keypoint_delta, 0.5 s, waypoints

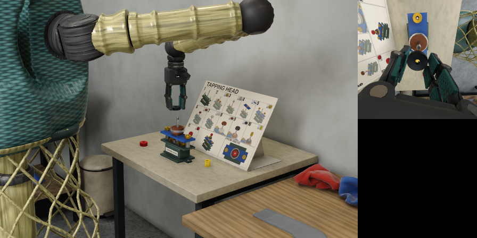R -10 490 1905, 0 100 0, -95 0 -30, 39. Base. Camera 708, 0 28 96, 100 -1 0

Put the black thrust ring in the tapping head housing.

R508517483491499497509499502 B500500500
